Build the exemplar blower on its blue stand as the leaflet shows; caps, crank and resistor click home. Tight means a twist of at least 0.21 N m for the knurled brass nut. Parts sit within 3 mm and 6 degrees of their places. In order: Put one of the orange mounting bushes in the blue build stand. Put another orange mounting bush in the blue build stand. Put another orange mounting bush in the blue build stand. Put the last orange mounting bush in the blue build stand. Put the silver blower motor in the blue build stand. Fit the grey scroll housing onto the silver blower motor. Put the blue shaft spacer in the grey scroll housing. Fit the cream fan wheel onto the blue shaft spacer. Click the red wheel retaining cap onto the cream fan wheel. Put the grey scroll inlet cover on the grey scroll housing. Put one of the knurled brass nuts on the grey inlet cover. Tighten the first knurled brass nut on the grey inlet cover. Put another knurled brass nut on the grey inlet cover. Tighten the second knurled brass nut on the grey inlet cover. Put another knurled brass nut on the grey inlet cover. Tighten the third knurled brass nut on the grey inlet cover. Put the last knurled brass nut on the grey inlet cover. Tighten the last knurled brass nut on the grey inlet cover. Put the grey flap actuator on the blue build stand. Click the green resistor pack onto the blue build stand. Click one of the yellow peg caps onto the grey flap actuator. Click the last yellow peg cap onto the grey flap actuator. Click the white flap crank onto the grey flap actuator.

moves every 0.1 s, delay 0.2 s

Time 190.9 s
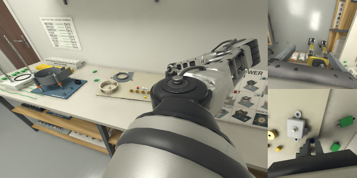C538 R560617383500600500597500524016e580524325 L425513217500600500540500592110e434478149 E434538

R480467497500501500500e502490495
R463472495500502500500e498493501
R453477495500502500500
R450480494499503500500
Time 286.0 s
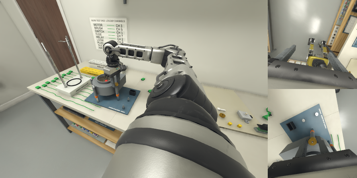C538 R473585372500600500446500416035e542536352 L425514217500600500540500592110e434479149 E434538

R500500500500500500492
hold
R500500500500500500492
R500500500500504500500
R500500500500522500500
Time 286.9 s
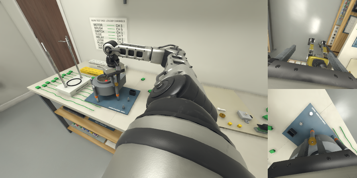C538 R473586372500600500422500437026e542537352 L425514217500600500540500592110e434479149 E434538

R501500500500558500500
R501500500500558500500
R501500500500557500500
R501500500500557500500
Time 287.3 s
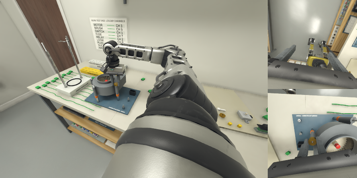C538 R473586372500600500403500525026e542537352 L425514217500600500540500592110e434479148 E434538

R501500500500558500500
R501500500499558500500
R501500500499557500500
R501500500500557500500
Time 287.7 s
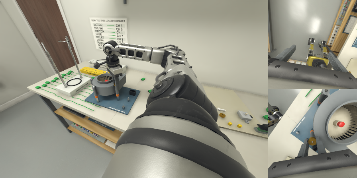C538 R473586372500600500454500589025e542537352 L425514217500600500540500592110e434479148 E434538

R501500500500558500500
R501500499500558500500
R501500499500558499500
R501500499499558499500
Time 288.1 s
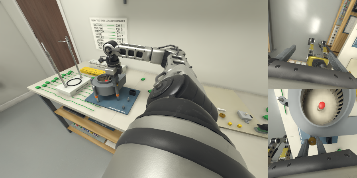C538 R472586372500600500534500594025e542537352 L425514217500600500540500592110e434479148 E434538

R501500499499555500500
R501500499500536500500
R500500500500515500500
R500500501
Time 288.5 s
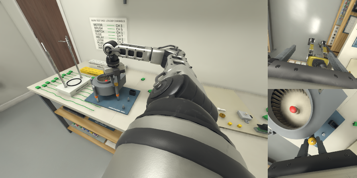C538 R473586371500600500590500544028e542537352 L425514217500600500540500592110e434479149 E434538

R500500501500502500500
R500500501500502500511
hold
hold
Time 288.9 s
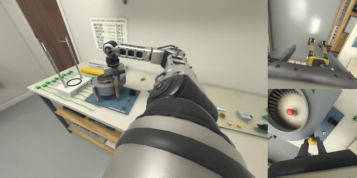C538 R473586371500600500592500539027e542537352 L425514217500600500540500592110e434479149 E434538

hold
R500500500500497500500
R500500500500484500500
R500500500500470500500
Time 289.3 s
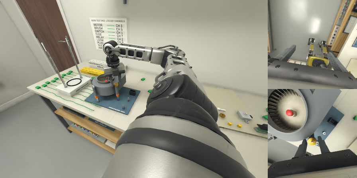C538 R473586372500600500593500538038e542537352 L425514217500600500540500592110e434479149 E434538

R500500500500462500500
R500500500500460500500
R500500500500460500500
R500498500500463500500
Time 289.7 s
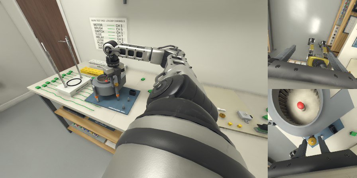C538 R473586372500600500573500569038e542537352 L425514217500600500540500592110e434479149 E434538

R504490501500475500500
R510483503500487501500
R525486507500489501500
R538493511500485500500e531465488
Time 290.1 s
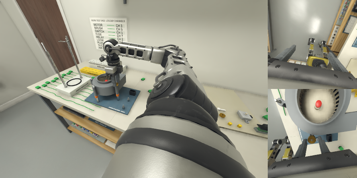C538 R474583372500600500529500596038e542537352 L425514217500600500540500592110e434479148 E434538

R545497514500482500500e532463483
R545498514500482500500
R546499514500481499500
R545498514500481500500
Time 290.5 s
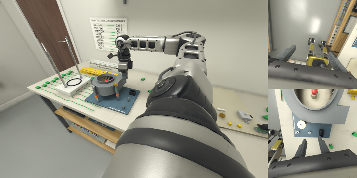C538 R490580377500600500507500600038e553524347 L425514217500600500540500592110e434479148 E434538

R542498513500483500500
R539498512500484500500
R530499509500487500500
R521499507500491500500
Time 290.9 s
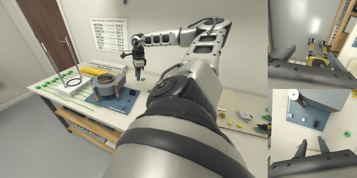C538 R506579382500600500484500599038e563513339 L425514217500600500540500592110e434479149 E434538

R511499503500495500500
R504500501
hold
hold
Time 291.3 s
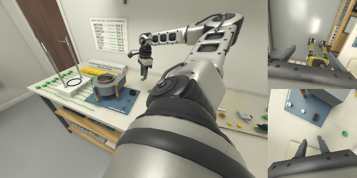C538 R516579385499600500470500596038e566510335 L425514217500600500540500592110e434479148 E434538

hold
B499500500
B494500500
B486500499
B476500499
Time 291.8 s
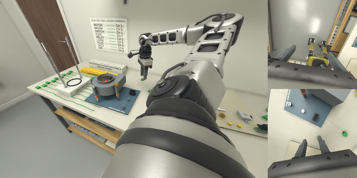C538 R516579385500600500470500595038e567510335 L425514217500600500540500592110e434479148 E434538

B466500499
B456500498
B448500498
R501499500500500500500 B442500498
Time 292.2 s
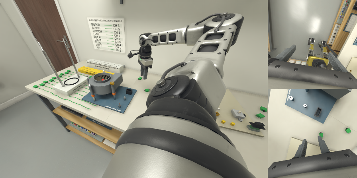C538 R516579385500600500470500595038e567510335 L425514217500600500540500592110e434479148 E434538

B437500497
B433500497
B431500497
B431500497
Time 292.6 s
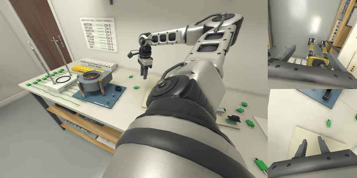C538 R516579385500600500470500595038e570510334 L425514217500600500540500592110e437479147 E434538

B432501497
B434501497
B438500498
B443500498
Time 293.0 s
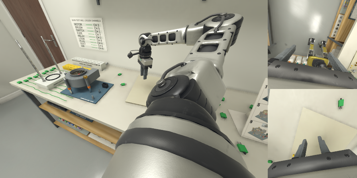C538 R516579385500600500470500595038e570510334 L425514217500600500540500592110e437479147 E434538

B450500498
B459500498
B468500499
B477500499
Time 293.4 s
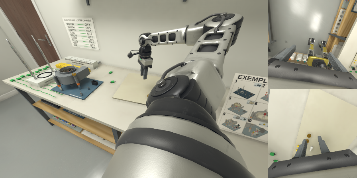C538 R516579385500600500470500595038e568510334 L425514217500600500540500592110e436479147 E434538

B487500499
hold
hold
hold
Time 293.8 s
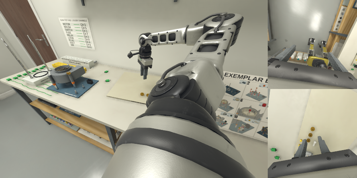C538 R516579385500600500470500595038e566510335 L425514217500600500540500592110e434479148 E434538

hold
hold
R499520500500500500506
R499540501
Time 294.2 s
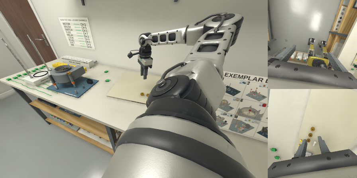C538 R516579385500600500470500595038e566510335 L425514217500600500540500592110e434479148 E434538

R499550501
R499547501
R500543501
R500538501
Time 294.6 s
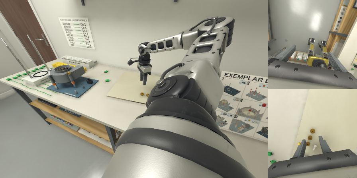C538 R516590385500600500470500595044e564513338 L425514217500600500540500592110e434479148 E434538

R500529500
R500519500
R500509500
R499503500
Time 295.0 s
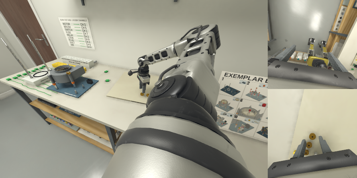C538 R515607385500600500470500595044e560518342 L425514217500600500540500592110e434479148 E434538

hold
R500500500
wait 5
R501510500
R502519501
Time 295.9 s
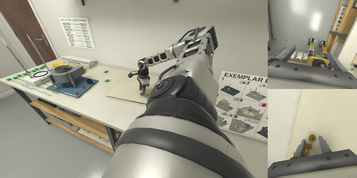C538 R515611385500600500470500595044e559518343 L425514217500600500540500592110e434479148 E434538

R501519501
R500511500
R500505499
hold
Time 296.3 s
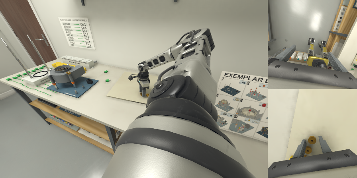C538 R516617386500600500470500595044e558521344 L425514217500600500540500592110e434479148 E434538

R500500500
hold
R500499500500500500460
R500500500500500500460
R500500500500500500465
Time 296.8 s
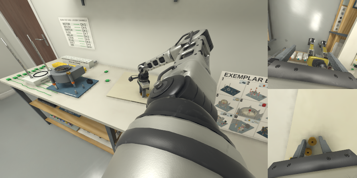C538 R516618386500600500470500595044e558521344 L425514217500600500540500592110e434479148 E434538

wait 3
R500498500
R499484500500499500500
R496470499500498500500
R486467494500492500500
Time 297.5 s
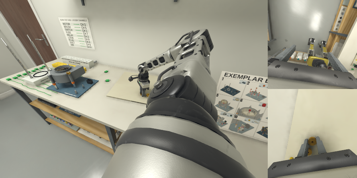C538 R516618385500600500470500595026e558521344 L425514217500600500540500592110e434479148 E434538

R475472488500486500500
R469478486500482500500e499506502
R468482486500481500500
R468483486500481500500
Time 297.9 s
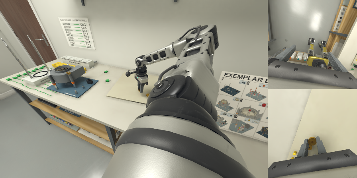C538 R510606383500600500460500591026e560517342 L425514217500600500540500592110e434479149 E434538

R468484485500482500500
R468484485500482500500
R468484485500481500500
R468483485499481500500
